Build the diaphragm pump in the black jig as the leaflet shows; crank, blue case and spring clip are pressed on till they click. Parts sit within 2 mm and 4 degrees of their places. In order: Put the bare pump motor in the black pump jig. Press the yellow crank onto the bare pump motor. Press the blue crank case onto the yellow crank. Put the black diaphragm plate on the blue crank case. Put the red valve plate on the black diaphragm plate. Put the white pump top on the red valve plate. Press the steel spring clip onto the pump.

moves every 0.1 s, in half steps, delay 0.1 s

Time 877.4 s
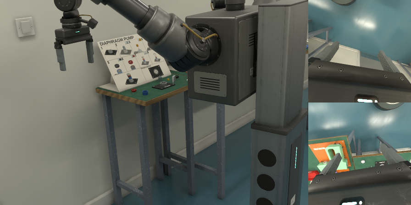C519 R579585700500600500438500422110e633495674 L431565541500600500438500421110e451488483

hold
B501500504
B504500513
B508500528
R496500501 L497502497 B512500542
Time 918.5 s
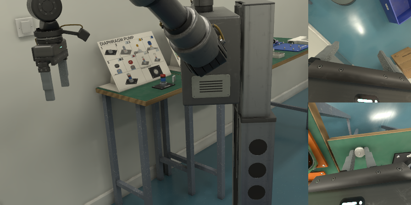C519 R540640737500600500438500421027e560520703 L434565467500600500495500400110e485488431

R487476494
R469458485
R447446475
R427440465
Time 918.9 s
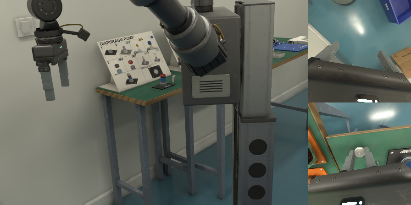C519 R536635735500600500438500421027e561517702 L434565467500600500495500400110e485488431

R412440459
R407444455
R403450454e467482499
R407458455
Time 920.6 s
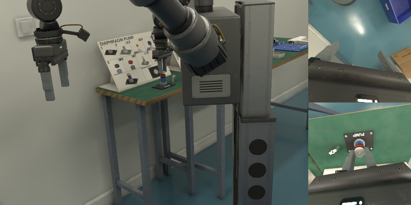C519 R503622720500600500438500421027e549514703 L434565467500600500495500400110e485488431

R500510500
R500508500
R500506500500500500518
hold
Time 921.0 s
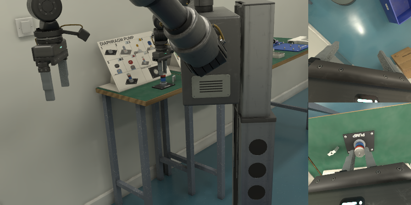C519 R503624720500600500438500421027e549515704 L434565467500600500495500400110e485488431

hold
hold
hold
hold
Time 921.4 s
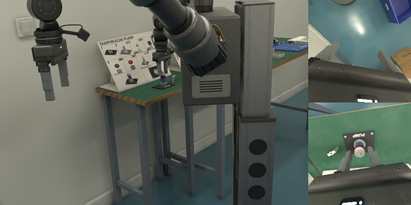C519 R503624720500600500438500421045e549516704 L434565467500600500495500400110e485488431

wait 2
R500480500500496500505
R503462503500490500500
R519446522500484500500
R535450545500480500500
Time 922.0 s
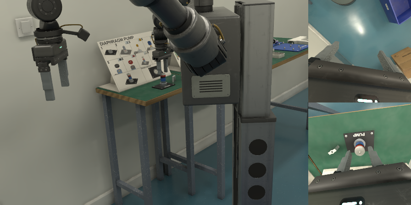C519 R503621720500600500440500420050e550513703 L434565467500600500495500400110e485488431

R552486568500478500500
R557530578500478500500
R555558571500478500500
R544560560500480500500
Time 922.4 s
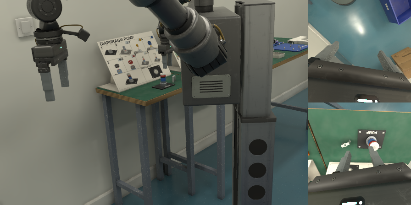C519 R511618731500600500452499412050e552510701 L434565466500600500495500400110e485488431

R531548538502482499500
R519532522502484499500
R508516508
hold
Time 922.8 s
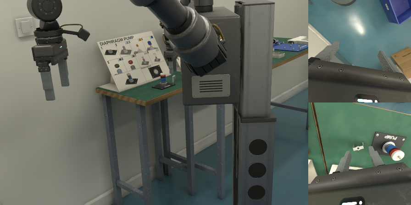C519 R518627740500600500464500407050e551516704 L434565467500600500495500400110e485488431

hold
hold
hold
R500508500
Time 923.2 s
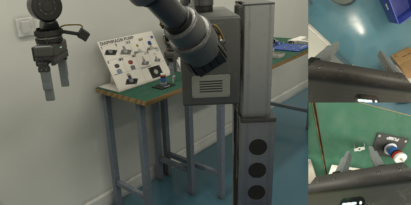C519 R518628740500600500465500406050e551517704 L434565467500600500495500400110e485488431

R502520501
R502530501
R501534502
R499528502
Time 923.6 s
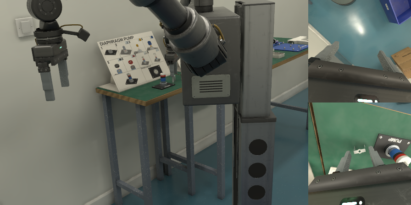C519 R518632740500600500465500406050e550519705 L434565467500600500495500400110e485488431

R498520499
R501508498
hold
hold
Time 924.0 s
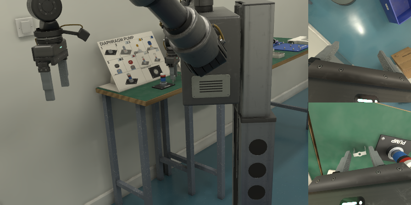C519 R518636740500600500465500406050e549522706 L434565467500600500495500400110e485488431

R500500500500500500460
R500500500500500500460
R500500500500500500460
R500500500500500500463
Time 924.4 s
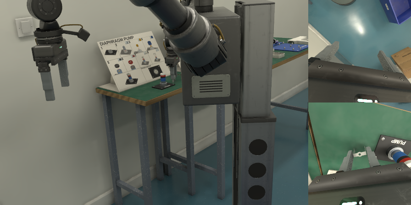C519 R518636740500600500465500406033e549522706 L434565467500600500495500400110e485488431

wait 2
R500496500500502500500
R499480498500508500500
R497458495500514500500
R488430482500522500500
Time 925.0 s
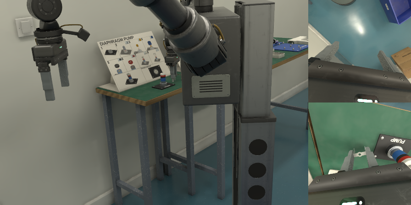C519 R518634740500600500462500407032e550521706 L434565467500600500495500400110e485488431

R476412468500526500500
R461410448500528500500e511442474
R448422432498528499500e504450476
R446446427498528499500
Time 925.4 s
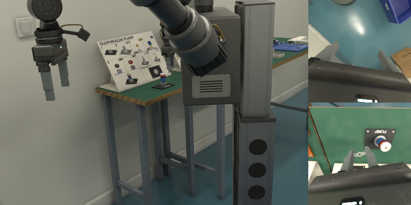C519 R513618733500600501447501415032e553512702 L434565467500600500495500400110e485488431

R448466432498528499500
R461486448499526502500
R472498465499520502500
R486504482500512500500
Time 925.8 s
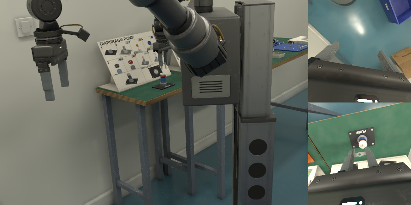C519 R504612721500600501433500426032e552508700 L434565467500600500495500400110e485488431

R494502492498504499500
R500500500
hold
hold
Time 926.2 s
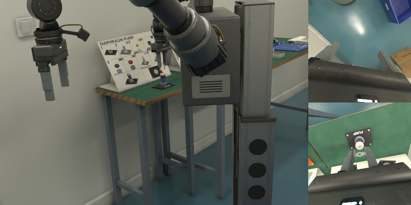C519 R503612720500600500430500428032e552509701 L434565467500600500495500400110e485488431

R500510500
R500520500
R500528500500502500500
R500526500
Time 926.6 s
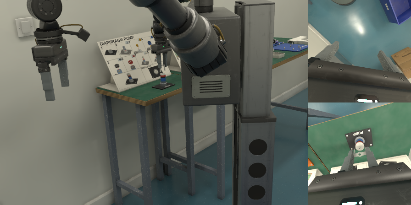C519 R503614720500600500430500428032e551510701 L434565467500600500495500400110e485488431

R500526500
R500524500
R500526500
R501526498
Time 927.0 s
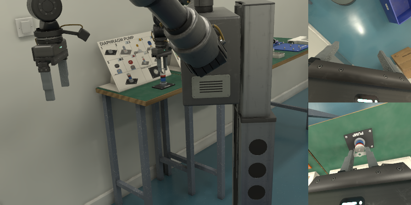C519 R503619720500600500430500429032e550513703 L434565467500600500495500400110e485488431

R500524500
R500518500
R500514500
R501514498
